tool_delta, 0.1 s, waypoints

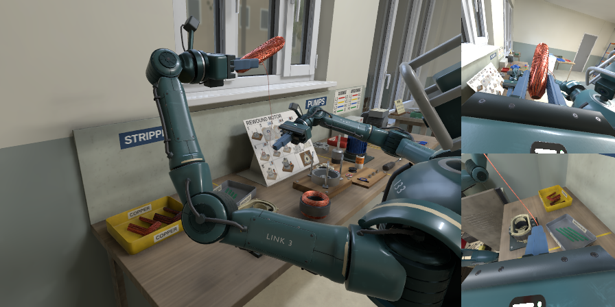R 163 295 939, -74 41 -53, -59 -3 80, 0. L 40 12 695, 83 -5 56, 56 6 -83, 34. Base. Camera 521, 0 32 95, 100 0 0

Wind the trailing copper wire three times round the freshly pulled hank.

R538558498480513505500 L460559510475485503466 B500500500
